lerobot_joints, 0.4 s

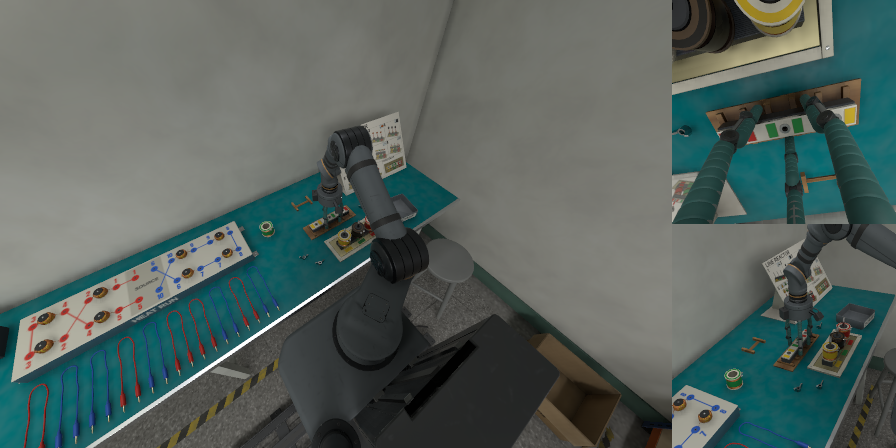R joints 63 -52 58 88 -10 38 -52, 542 -228 28, 1 0 -100, -50 87 0, 68. Torso joints 801. Camera 1 125 828, 50 -35 -79, -58 -82 0
{"j1.pos": 63.5, "j2.pos": -51.5, "j3.pos": 58.4, "j4.pos": 88.5, "j5.pos": -9.8, "j6.pos": 38.0, "j7.pos": -51.6, "grip.pos": 53, "t1.pos": 801.5}

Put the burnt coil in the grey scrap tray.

{"j1.pos": 63.3, "j2.pos": -51.3, "j3.pos": 54.1, "j4.pos": 89.9, "j5.pos": -10.7, "j6.pos": 41.4, "j7.pos": -52.6, "grip.pos": 53, "t1.pos": 801.5}
